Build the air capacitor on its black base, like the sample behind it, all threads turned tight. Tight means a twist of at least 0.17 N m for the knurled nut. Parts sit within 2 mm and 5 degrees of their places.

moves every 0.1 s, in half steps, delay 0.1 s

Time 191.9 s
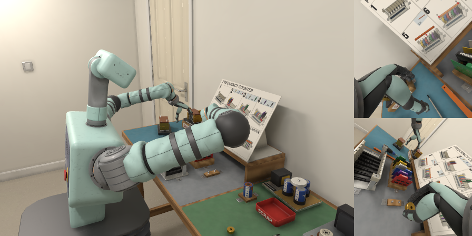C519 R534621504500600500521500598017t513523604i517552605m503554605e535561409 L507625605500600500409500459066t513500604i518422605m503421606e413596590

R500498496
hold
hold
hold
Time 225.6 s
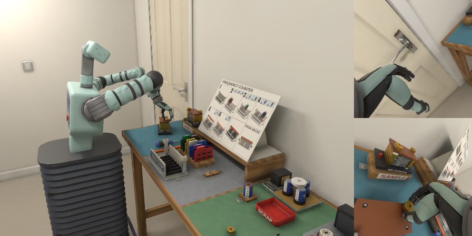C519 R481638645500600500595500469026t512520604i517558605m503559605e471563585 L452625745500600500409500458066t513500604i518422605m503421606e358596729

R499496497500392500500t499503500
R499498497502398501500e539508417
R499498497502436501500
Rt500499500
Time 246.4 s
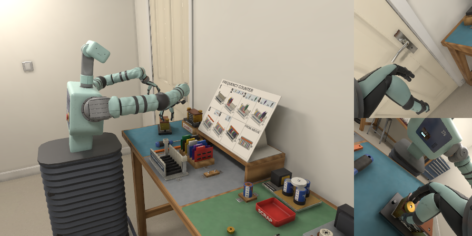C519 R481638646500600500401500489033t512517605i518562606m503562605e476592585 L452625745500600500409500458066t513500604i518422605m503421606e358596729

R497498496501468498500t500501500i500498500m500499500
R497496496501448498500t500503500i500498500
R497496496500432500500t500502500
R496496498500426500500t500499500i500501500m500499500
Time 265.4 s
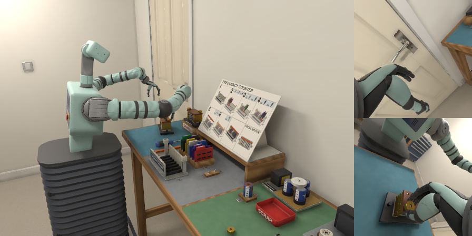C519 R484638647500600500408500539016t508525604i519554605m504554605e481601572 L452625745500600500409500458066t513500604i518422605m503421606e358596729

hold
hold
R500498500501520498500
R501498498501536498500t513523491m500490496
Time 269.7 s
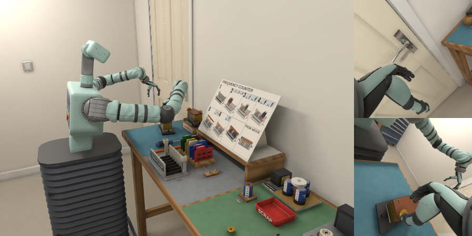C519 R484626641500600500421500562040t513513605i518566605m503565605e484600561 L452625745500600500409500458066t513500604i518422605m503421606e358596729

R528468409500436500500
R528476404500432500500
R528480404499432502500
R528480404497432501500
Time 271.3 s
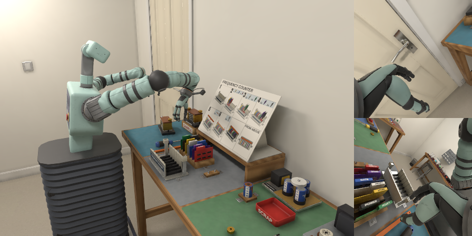C519 R504613580500600500436500423040t513513605i518566605m503566605e479556540 L452625745500600500409500458066t513500604i518422605m503421606e358596729

hold
R498498499
R500498500
R500498500
hold
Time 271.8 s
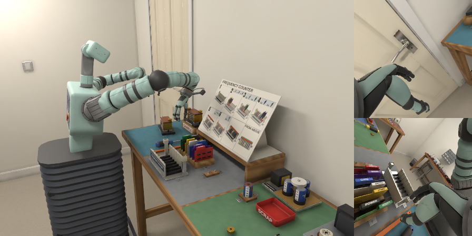C519 R504613581500600500436500423040t513513605i518566605m503566605e479556541 L452625745500600500409500458066t513500604i518422605m503421606e358596729

hold
hold
B499498500
B498493500
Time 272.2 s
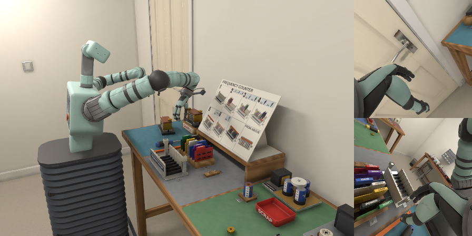C519 R504613581500600500436500423040t513513605i518566605m503566605e479556540 L452625745500600500409500458066t513500604i518422605m503421606e358596729

B496485500
B493478500
B491472500
B490466500
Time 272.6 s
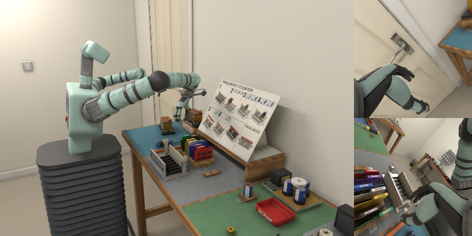C519 R505613571500600500436500423040t513513605i518566605m503566605e480556531 L453625736500600500409500458066t513500604i518422605m503421606e359595720

B488460500
B486455500
B484450501
B483445501
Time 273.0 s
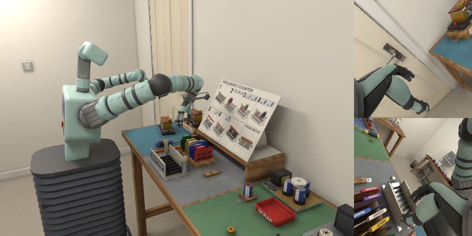C519 R508613552500600500436499423040t513513605i518566605m503566605e483556511 L456625716500600500409500458066t513500604i518422605m503421606e362596700

B482441500
B481438500
B480436500
B480434500
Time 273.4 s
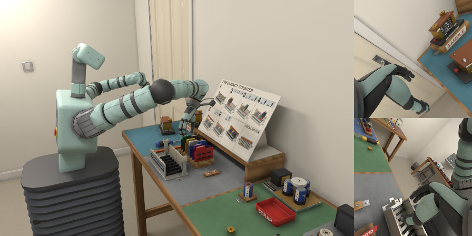C519 R512613523500600500436500423040t513513605i518566605m503566605e487556483 L459625687500600500409500458066t513500604i518422605m503421606e365596671

B479433500
B479432500
B479432500
B480433501
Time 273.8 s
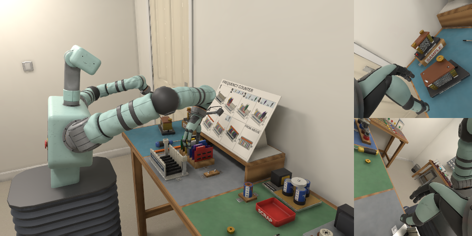C519 R516613492500600500436500423040t513513605i518566605m503566605e491556452 L463625656500600500409500458066t513500604i518422605m503421606e370596640

B480435501
B480437500
B481440500
B483443500
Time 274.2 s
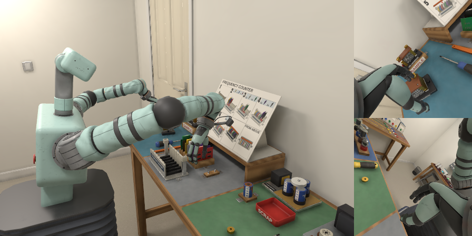C519 R520613463500600500436500423040t513513605i518566605m503566605e495556423 L467625627500600500409500458066t513500604i518422605m503421606e373596611

B484447500
B485452500
B487458500
B489464500
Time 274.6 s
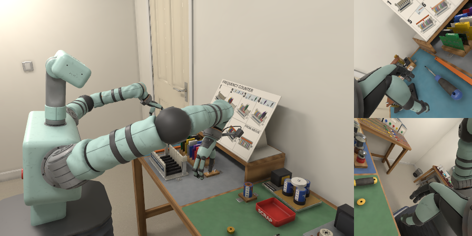C519 R523614440500600500436500423040t513513605i518566605m503566605e498556401 L471624604500600500409500458066t513500604i518422605m503421606e376596589

B491469501
B493475501
B494482500
B496489500
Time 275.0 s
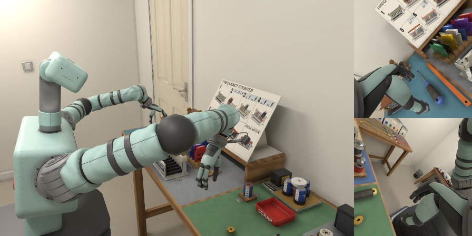C519 R525614429499600500436500423040t513513605i518566605m503566605e500556390 L472625593500600500409500458066t513500604i518422605m503421606e378596577

hold
hold
hold
hold
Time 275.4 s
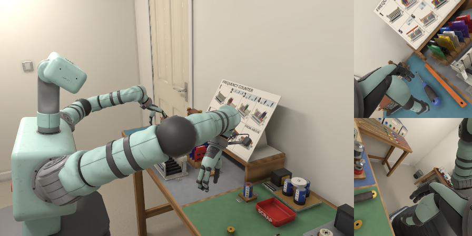C519 R525613429500600500436500423040t513513605i518566605m503566605e500556388 L472625593500600500409500457066t513500604i518422605m503421606e378596576

hold
hold
hold
hold
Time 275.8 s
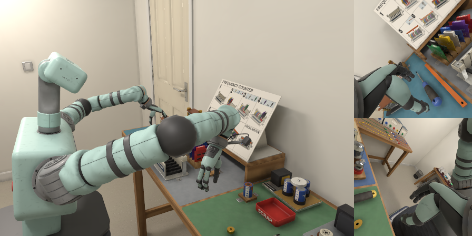C519 R525613428500600500436500423040t513513605i518566605m503566605e500556388 L472625592500600500409500457066t513500604i518422605m503421606e378596576

hold
R503504499500482500500
R507510499500464500500
R510514498500446500500
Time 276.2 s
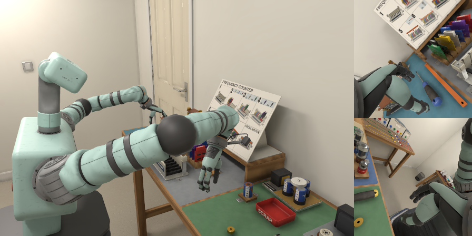C519 R526615429500600500447499415040t513513605i518566605m503566605e500556390 L472625593500600500409500457066t513500604i518422605m503421606e378596576

R512518499500434500500
R513520500501430498500
R515520501501430498500
R516520499500428500500
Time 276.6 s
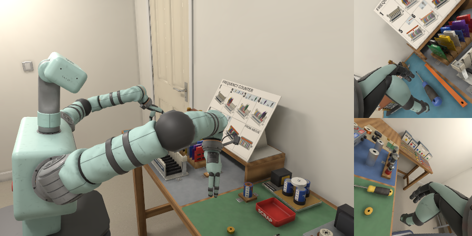C519 R529620429500600500496500400040t513513605i518566605m503566605e499554390 L472625593500600500409500457066t513500604i518422605m503421606e378596576

R514520498500428500500
R513520500502428501500
R515522501502430501500
R516522499501430498500e502516465
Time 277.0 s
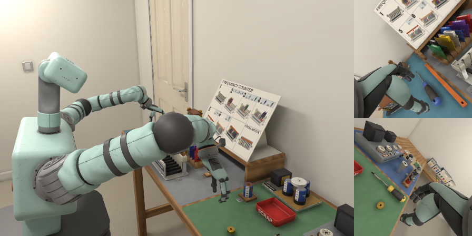C519 R533625430499600499549500413040t513513605i518566605m503566605e499554385 L472625593500600500409500457066t513500604i518422605m503421606e378596576

R514520498501430498500e499516457
R513520500502430501500e499520454
R513520500502428501500e495518453
R516522499501428498500e492518449
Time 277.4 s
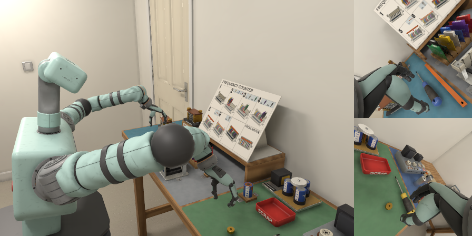C519 R536630430499600499588500452040t513513605i518566605m503566605e498558375 L472625593500600500409500458066t513500604i518422605m503421606e378596576

R516522499501430498500e492524449
R516522499502430501500
R516524499502430501500
R514532498502430501500
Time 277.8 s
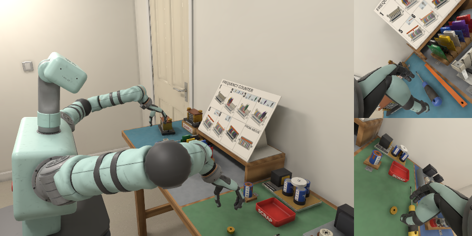C519 R540636431500600499600500505040t513513605i518566605m503566605e496563364 L472625592500600500409500457066t513500604i518422605m503421606e378596576

R514538498503434499500
R512544499503452499500
R505544498502472501500
R501526498502488501500
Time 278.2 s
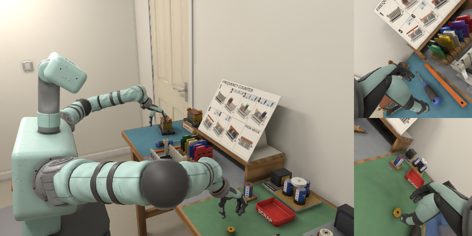C519 R542645431500600500591500541040t513513605i518566605m503566605e495569359 L472625592500600500409500457066t513500604i518422605m503421606e378596576

hold
R498498499
hold
R499500497
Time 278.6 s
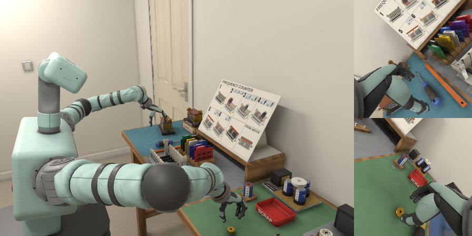C519 R542647431500600500591500542040t513513605i518566605m503566605e496569359 L472625592500600500409500457066t513500604i518422605m503421606e378596576

R499512497
R498524499
R498534499
R499536497
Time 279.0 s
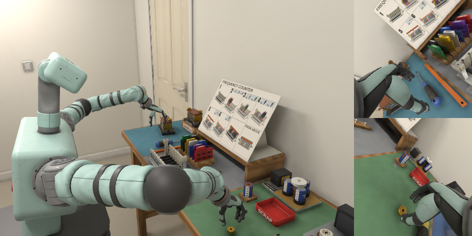C519 R543652431500600500591500542040t513513605i518566605m503566605e497572360 L472625592500600500409500457066t513500604i518422605m503421606e378596576

R499534497
R499526497
R498514499
hold
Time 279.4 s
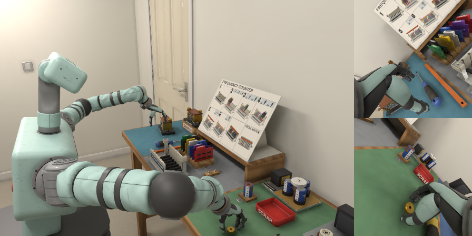C519 R543658431500600500591500542040t513513605i518566605m503566605e498575361 L472625592500600500409500457066t513500604i518422605m503421606e378596576

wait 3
Rt500503500i500497500m500497500
Rt500505500i500495500m500495500
Rt500505500i500495500m500495500
Rt500505500i500495500m500495500
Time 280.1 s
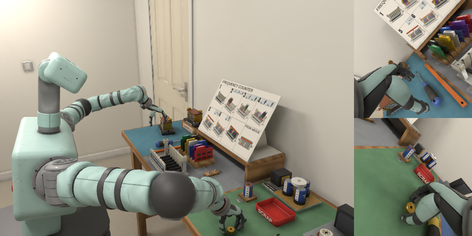C519 R543658431500600500591500542034t513516605i518562605m503562605e498576361 L472625592500600500409500457066t513500604i518422605m503421606e378596576

Rt500504500i500495500m500495500
Rt500504500i500495500m500495500
Rt500504500i500495500m500495500
Rt500505500i500495500m500495500
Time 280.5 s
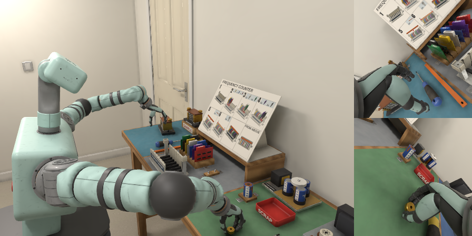C519 R543658431500600500591500542024t513520605i518556605m503556605e498576361 L472625592500600500409500457066t513500604i518422605m503421606e378596576

Rt500505500i500495500m500495500
Rt500501500i500499500m500499500
Rt500507498i500496499m500498499
Rt501514496i500493497m500496498
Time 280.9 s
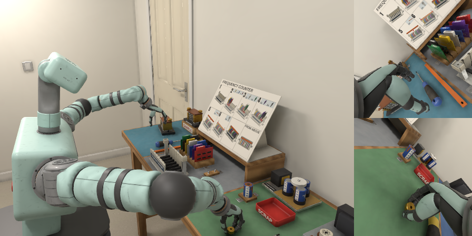C519 R543658431500600500591500542021t513521605i518554606m503554606e498575361 L472625592500600500409500457066t513500604i518422605m503421606e378596576

Rt501518494i499490496m500494497
hold
Rt501517495i499490497m501493498
Rt500511497i500492498m501494498
